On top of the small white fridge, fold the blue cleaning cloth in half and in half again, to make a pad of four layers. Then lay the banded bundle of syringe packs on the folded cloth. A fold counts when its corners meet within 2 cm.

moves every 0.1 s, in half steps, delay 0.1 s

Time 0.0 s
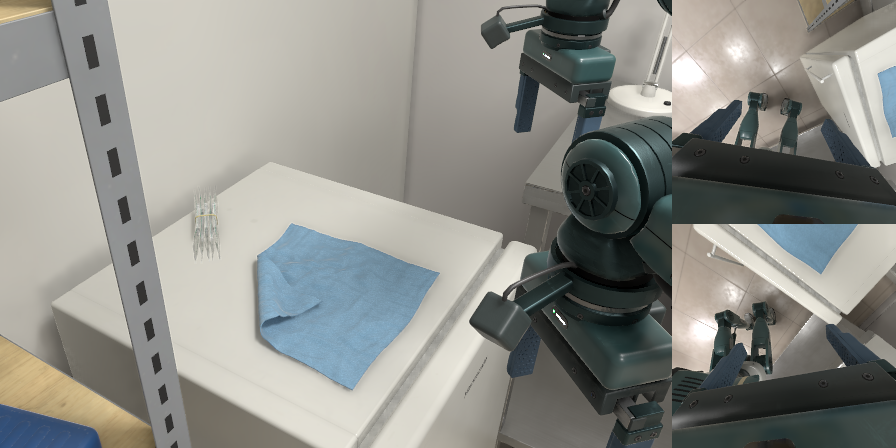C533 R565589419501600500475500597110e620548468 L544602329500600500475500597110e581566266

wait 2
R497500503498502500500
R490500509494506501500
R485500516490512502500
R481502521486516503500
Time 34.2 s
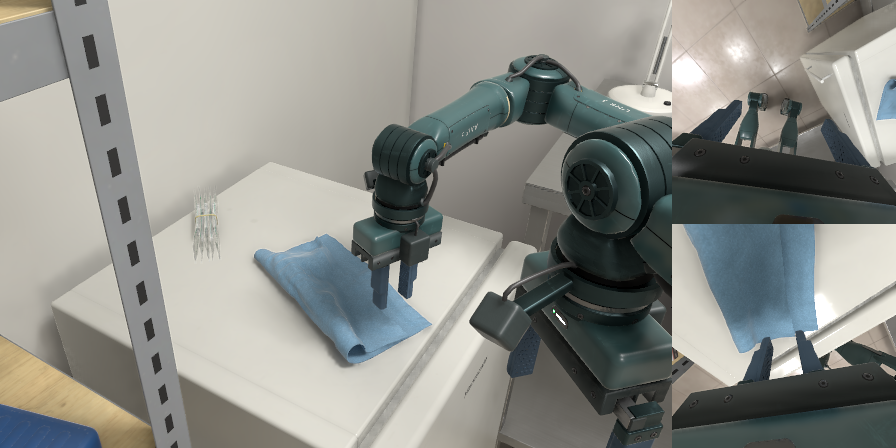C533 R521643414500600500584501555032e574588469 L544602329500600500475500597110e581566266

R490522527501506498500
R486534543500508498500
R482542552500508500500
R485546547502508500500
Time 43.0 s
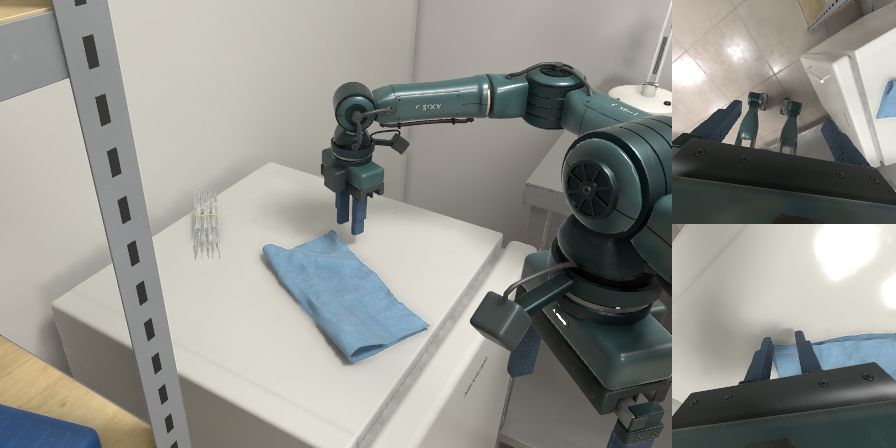C533 R509655473499600500560501420031e584593475 L544602329500600500475500597110e581565266

R492518494500500498500
R484506494
R481500490
R481500490
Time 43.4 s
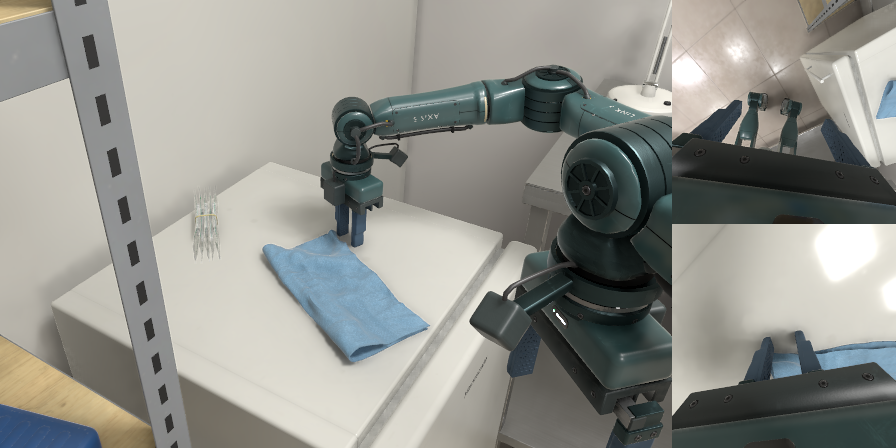C533 R506658472500600500560500420031e580593473 L544602329500600500475500597110e581565266

R484500492
R486496493e487492491
R493482498e495488495
R496466501
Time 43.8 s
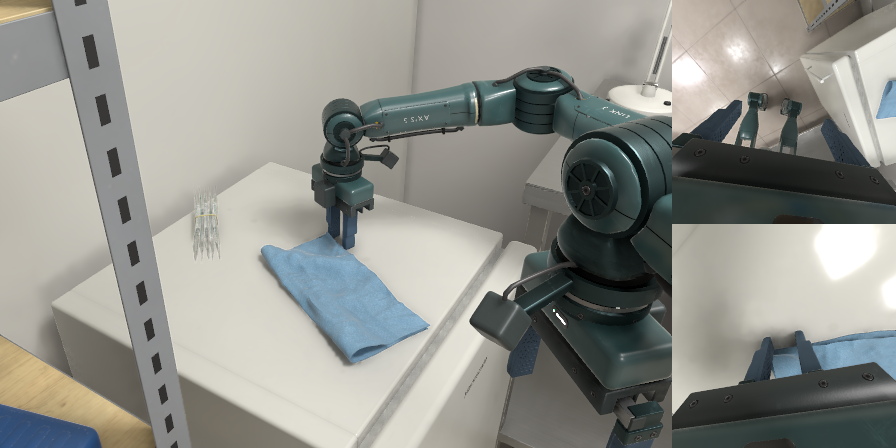C533 R503657470500600500560500420031e578592472 L544602329500600500475500597110e581565266

R481456497500504500500
R456452490500506500500
R440458484500508500500
R436468483500510500500
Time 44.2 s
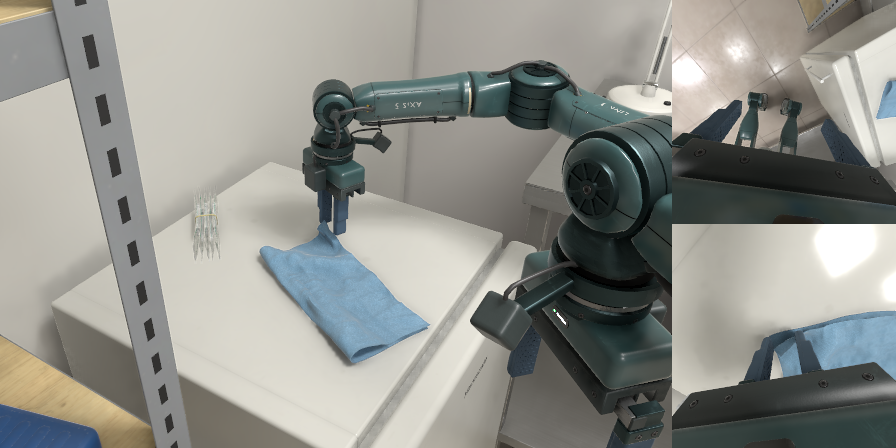C533 R497648469500600500557500418031e570589466 L544602329500600500475500597110e581565266

R447478486500508500500
R463486491
R483492496500502500500
hold
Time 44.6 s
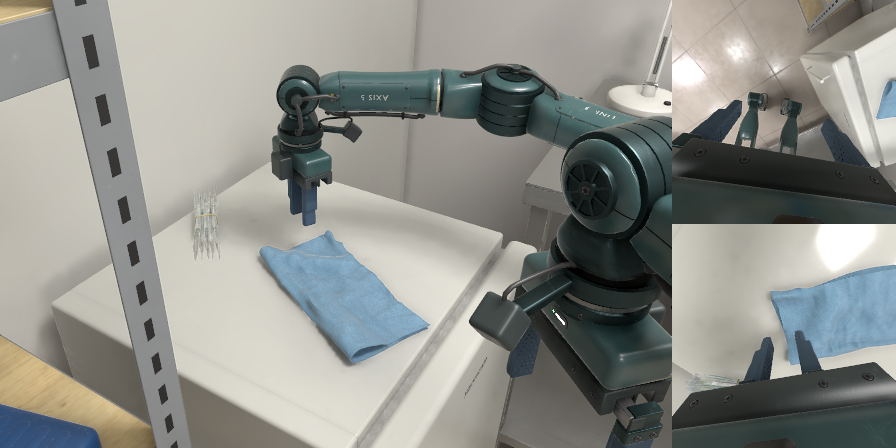C533 R487643467500600500553500415031e561588457 L544602329500600500475500597110e581565266

R500500500
hold
R500502500
R500512500500498500500
R501526498498496499500
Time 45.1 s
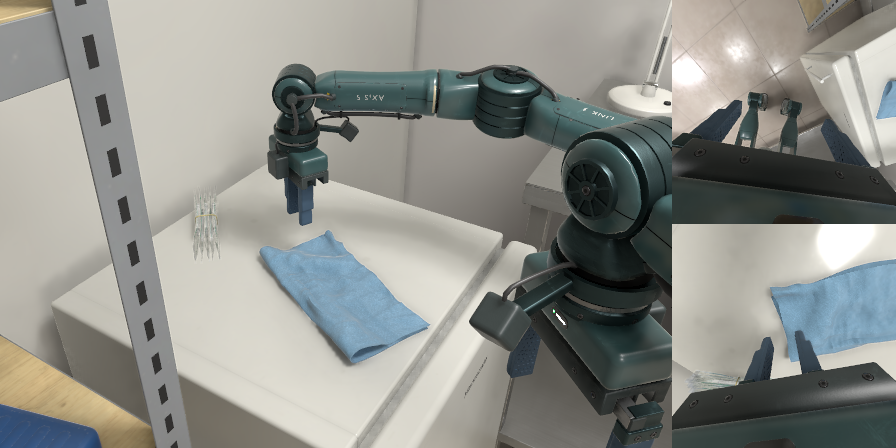C533 R486643466500600500553500415031e561588457 L544602329500600500475500597110e581565266

R503540495495494497500
R502548493495494497500
R500546494498496499500
R499540496498498499500
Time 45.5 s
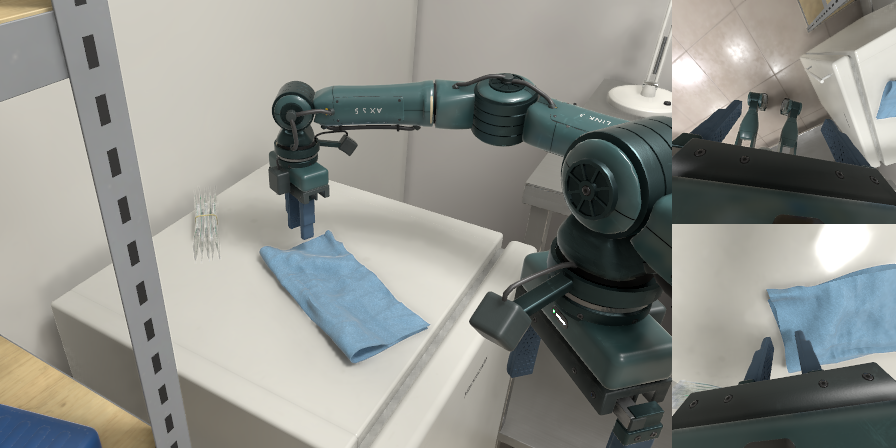C533 R487652465502600497556496417031e560592457 L544602329500600500475500597110e581565266

R500530500
R502522500500500500490
R503510495
R506506492500500500482
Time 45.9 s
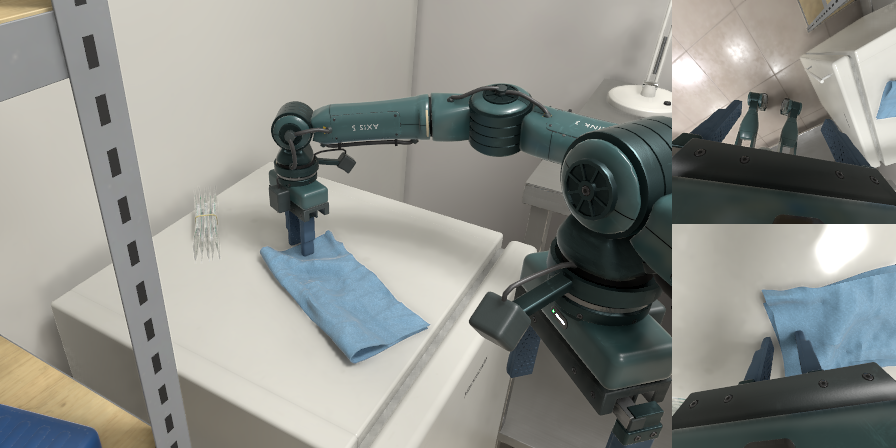C533 R487658465503600496557495418024e560594456 L544602329500600500475500597110e581565266

R506508492
R506508492500500500494
R508508492500498500495
R508508492
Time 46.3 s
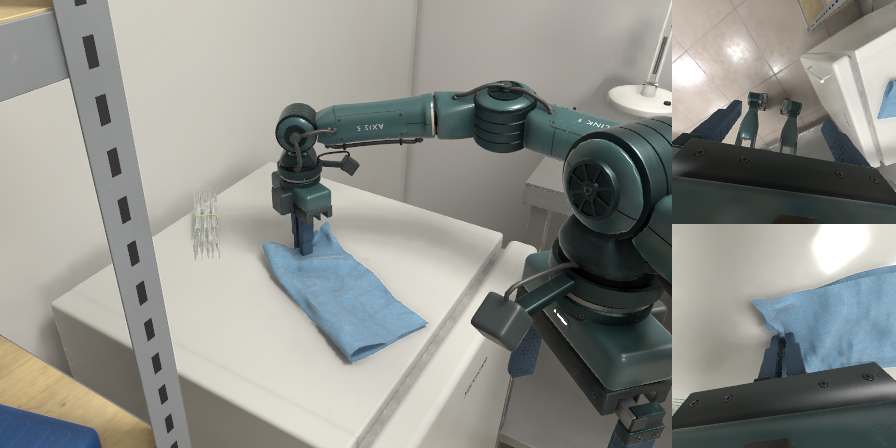C533 R488658463502600496557495418006e562593459 L544602329500600500475500597110e581565266

hold
hold
hold
R502506500
R506492492
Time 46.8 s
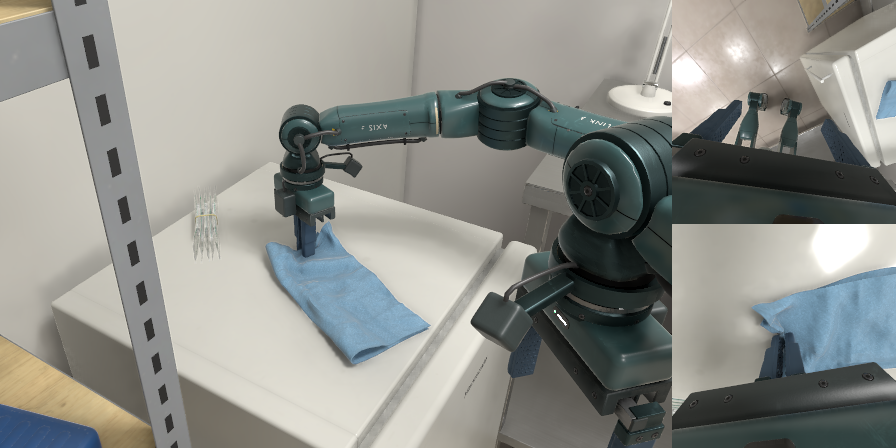C533 R489658462502600496557496418006e562593459 L544602329500600500475500597110e581565266

R513474484500500498490
R514462480
R512462483
R508478492
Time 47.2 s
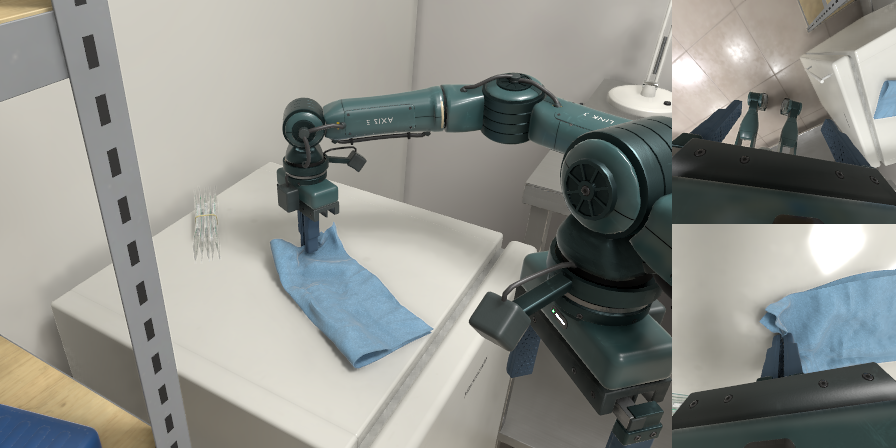C533 R491652458503600496557495418003e565591462 L544602329500600500475500597110e581565266

R503492497
hold
hold
R489498513
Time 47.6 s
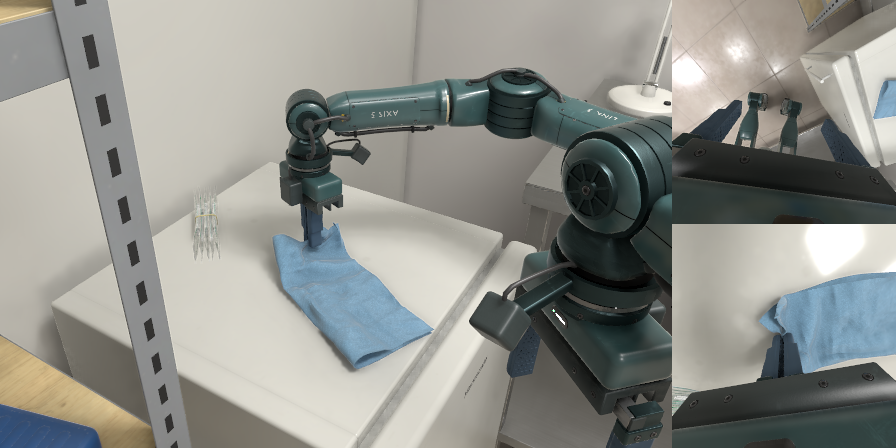C533 R492650458503600496557495418003e566590463 L544602329500600500475500597110e581565266

R480494526
R475488533502500501500
R477478533
R494456510507502504500
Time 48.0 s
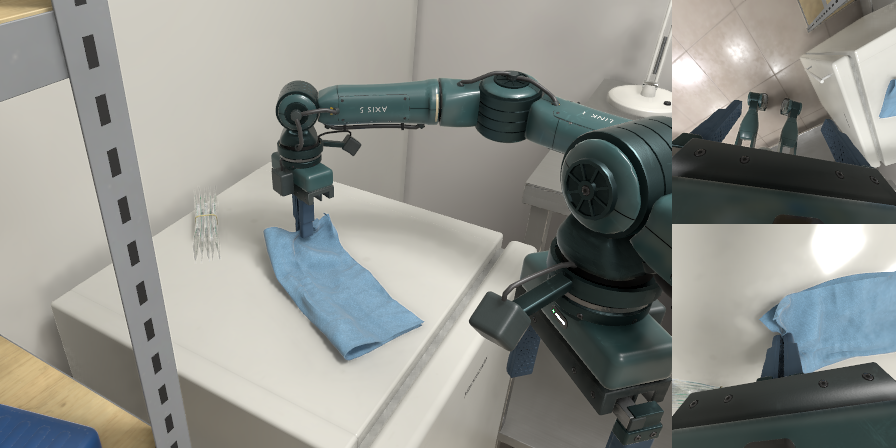C533 R487647464502600496557496418003e561590458 L544602329500600500475500597110e581565266

R514438480513500509500e535468532
R529436458517500512500e548466542
R535448444520500514500e547480538
R539462434522500515500
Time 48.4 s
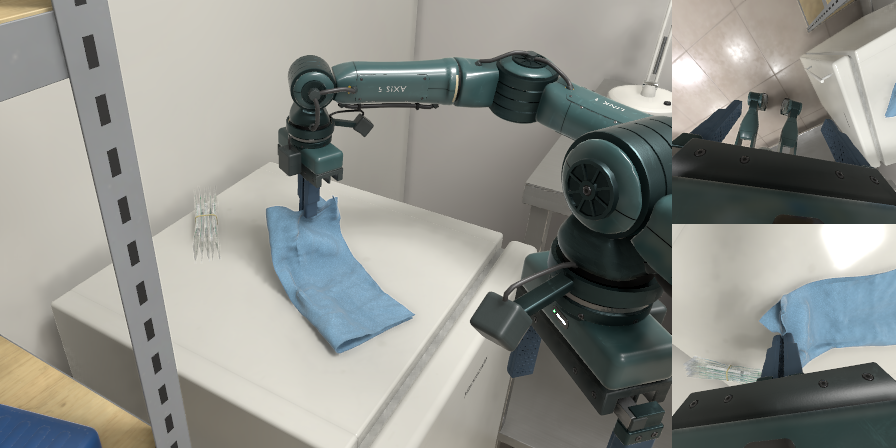C533 R492634456493599509557511418003e570584465 L544602329500600500475500597110e581566266

R542474430522500515500
R544488427524500515500
R544502427525500516500
R544518429522502515500
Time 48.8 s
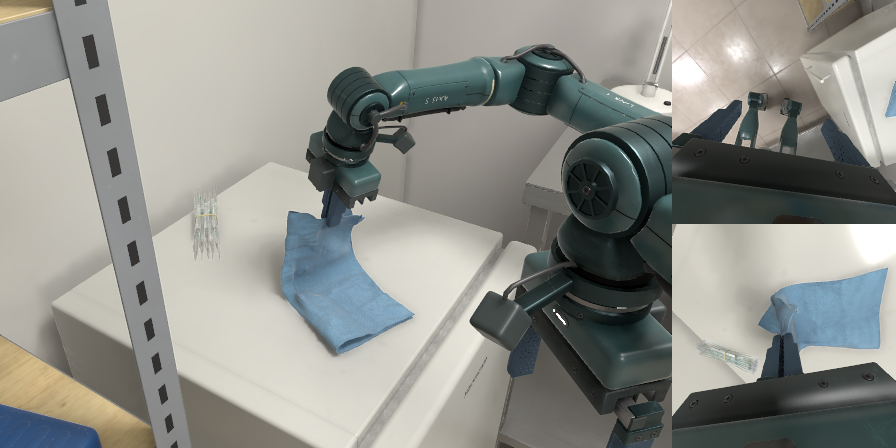C533 R502631441481594527554533423003e574584469 L544602329500600500475500597110e581566266

R543530432520502514500
R539542434520500514500
R536552439517500512500
R531556449515500511500
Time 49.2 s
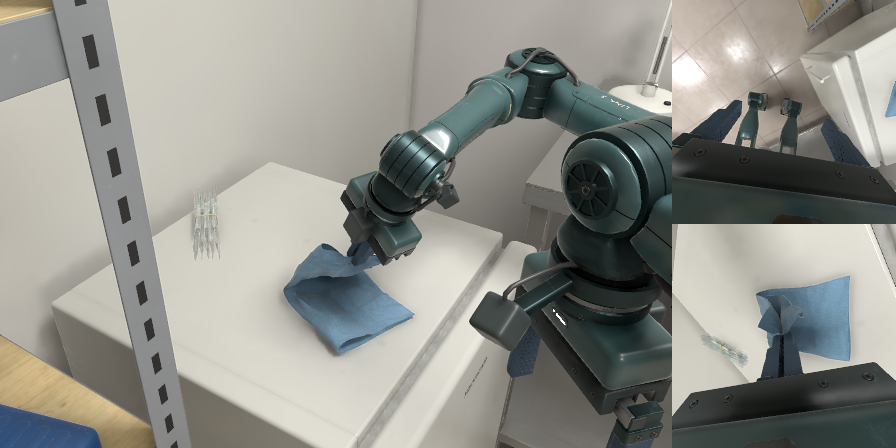C533 R511640426472587541549550429003e570585465 L544602329500600500475500597110e581566266

R524556457513500509500e466502469
R517546471510500506500e473498476
R508532484505500503500e481504482
R504518493
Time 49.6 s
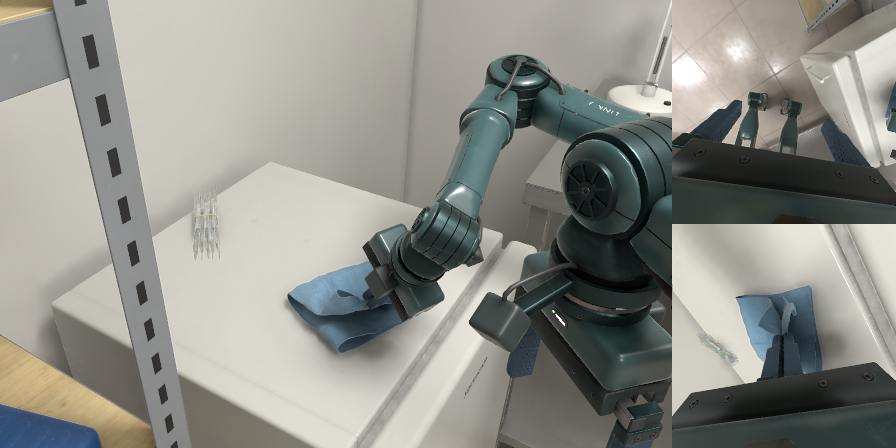C533 R515650420467582547547557433003e564586460 L544602329500600500475500597110e581566266

hold
hold
hold
R499506496500498500500
R500514492500496500500
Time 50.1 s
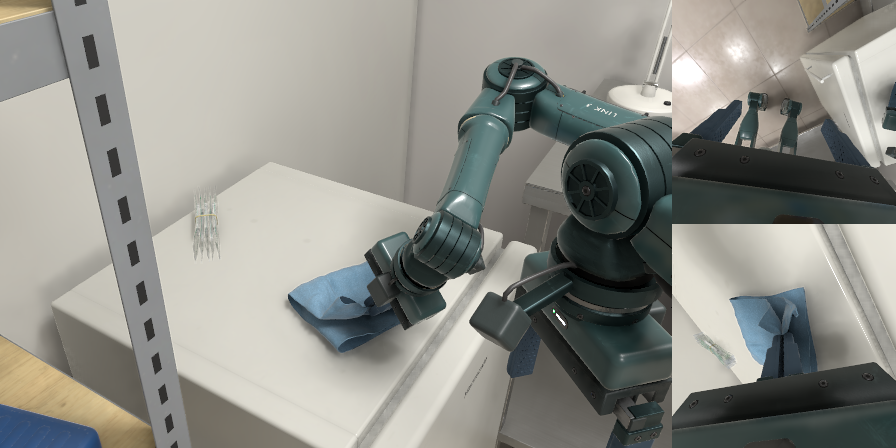C533 R515651419467582547547557433003e563586460 L544602329500600500475500597110e581565266

R500516490
R500514490500498500512
R500508494
R503502495500498500524
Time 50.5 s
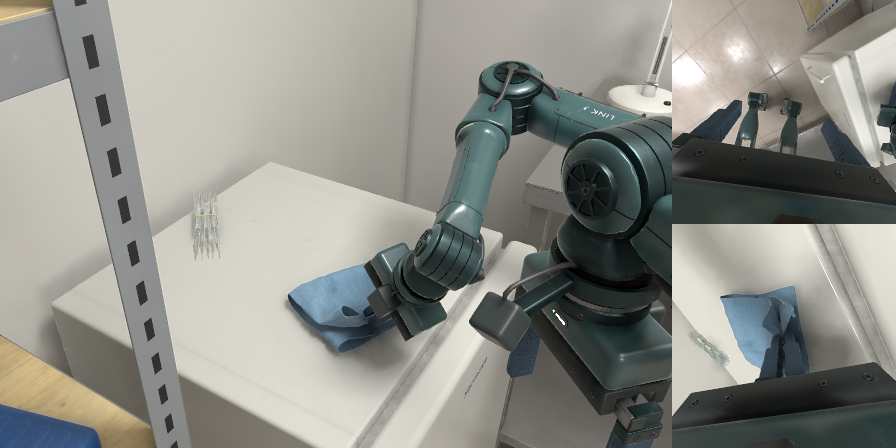C533 R515654417467582546548557433014e562587458 L544602329500600500475500597110e581565266

R505496495
R506490492500500500517
R508474490
R507458488500500500505
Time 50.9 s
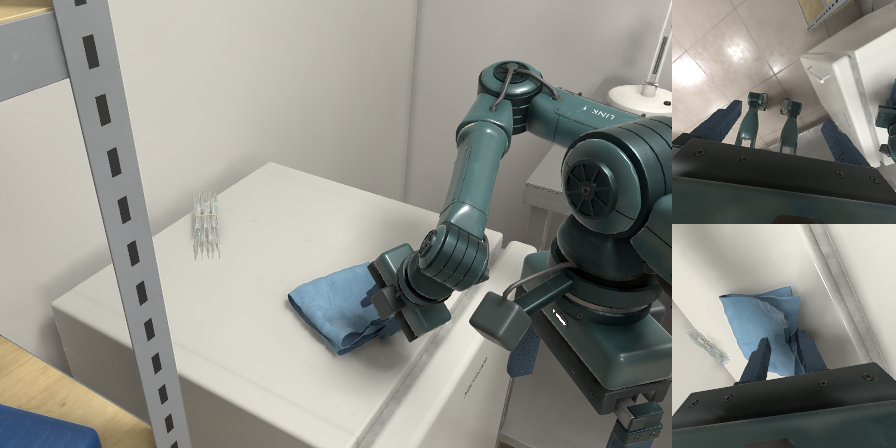C533 R516651416466582546548557434040e562586458 L544602329500600500475500597110e581565266

R506446492492500494500
R503440497484500487500
R500450502480500484500
R499462502480500484500
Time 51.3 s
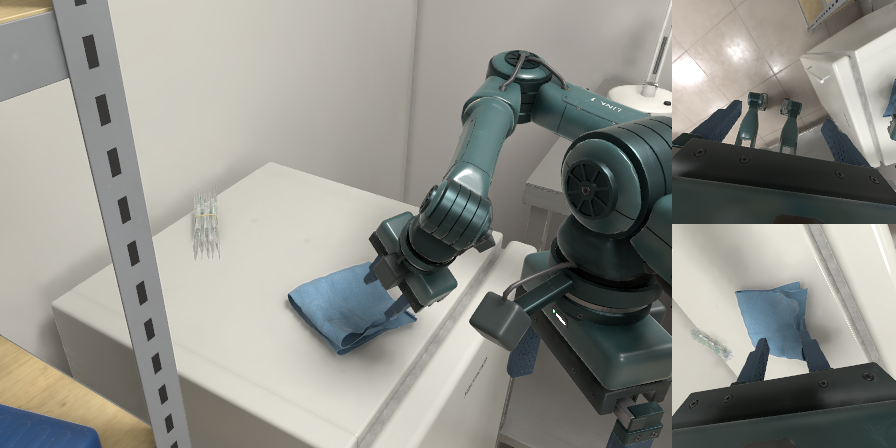C533 R517639415473589537553546429043e565583461 L544602329500600500475500597110e581565266

R497474503483500488500
R499484502488500493500
R500492500
R500498500500500498500
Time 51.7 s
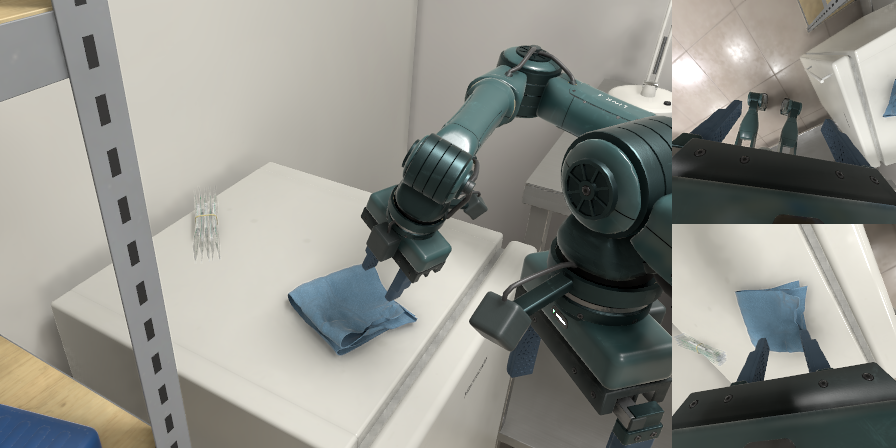C533 R517635415478593529555536425043e568583463 L544602329500600500475500597110e581565266

hold
R500500500500500500500
R500500502500500500496
R496502507495498497500
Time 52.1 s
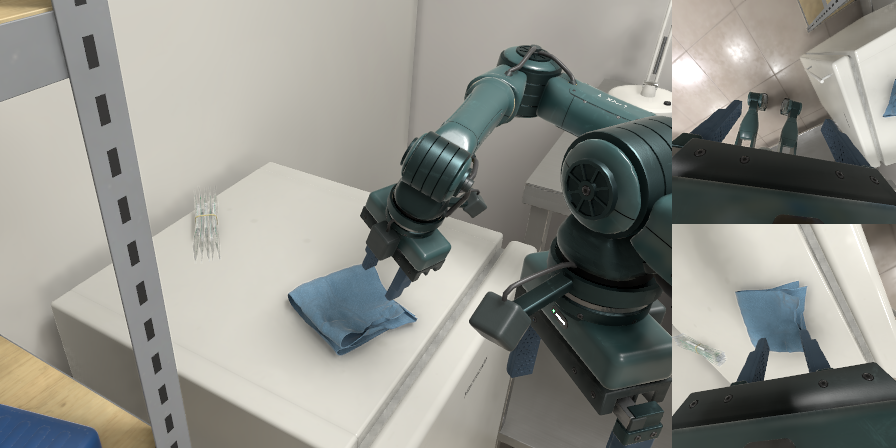C533 R517635415479593529555536425040e568583463 L544602329500600500475500597110e581565266

R491506513492496494489
R486512520487494491500
R482514525484492485484
R479516530481490482500
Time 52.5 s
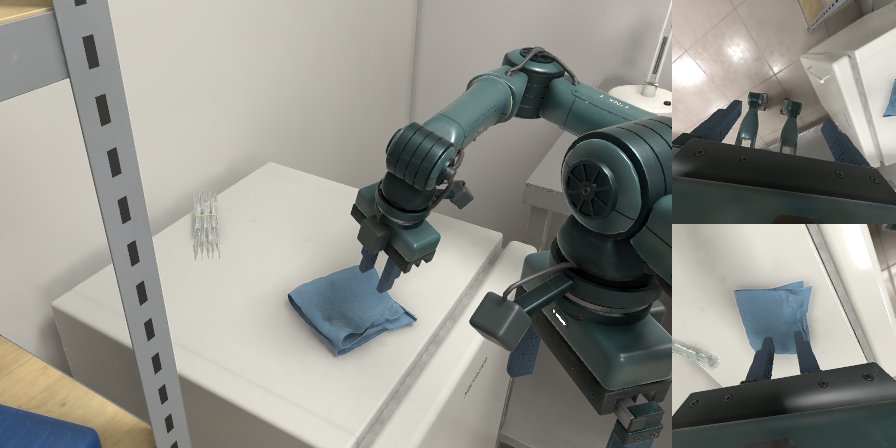C533 R514637419485597519561524425020e571585466 L544602329500600500475500597110e581565266

R477516533479488483487
R479514532480490484500
R482512527482490486494
R486508520487492491500
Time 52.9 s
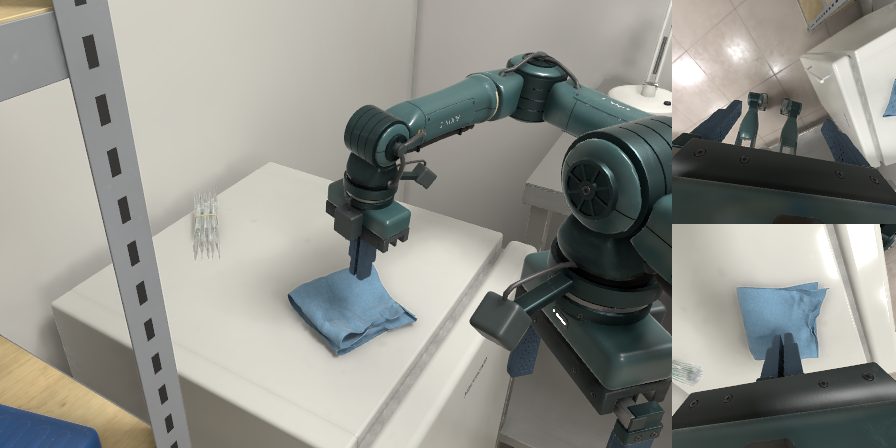C533 R509640426497600503569505428000e572587468 L544602329500600500475500597110e581565266

R491504513492496494500
hold
R499502502
R500500500
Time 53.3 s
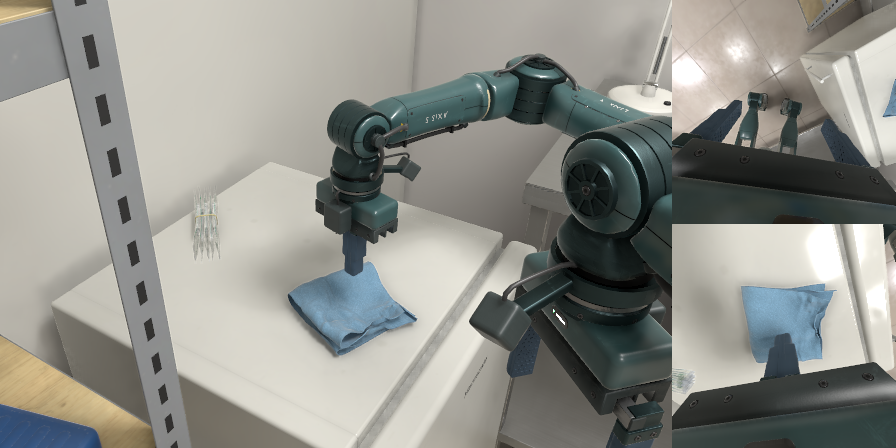C533 R508641428500600500570500429000e572587468 L544602329500600500475500597110e581565266

hold
R501500498
R514504488500504500500
R530510478500510500500
R547516466500518500500e515500511
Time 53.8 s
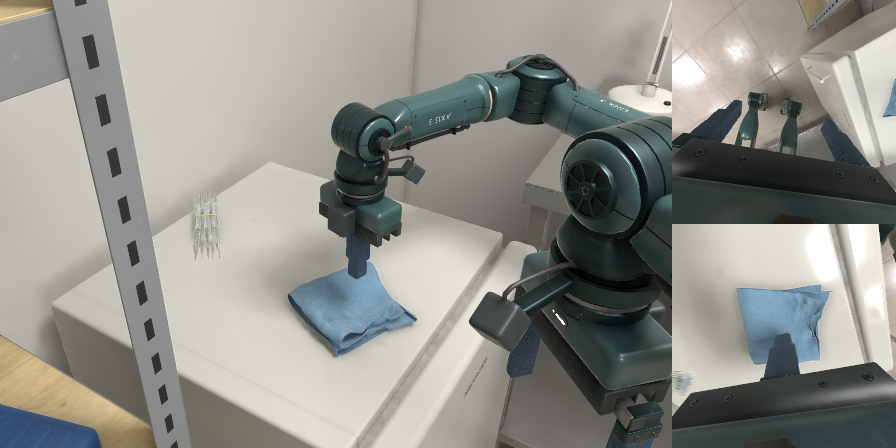C533 R511642425500600500568500426000e573588468 L544602329500600500475500597110e581565266

R563522453500524500500e515502511
R569526446500528500500e513504509
R567532448500528498500
R551540465500518498500
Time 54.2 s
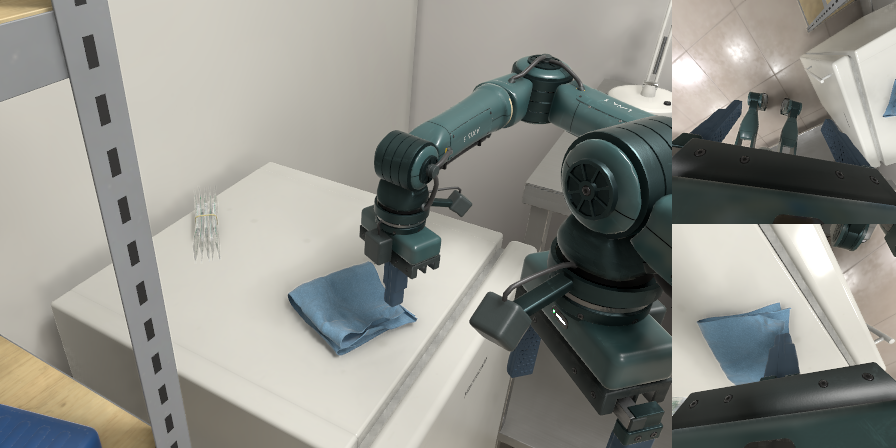C533 R526648414500600500552500415000e576588470 L544602329500600500475500597110e581566266

R529548484500510500500
R514544497
R505534503
R502520510
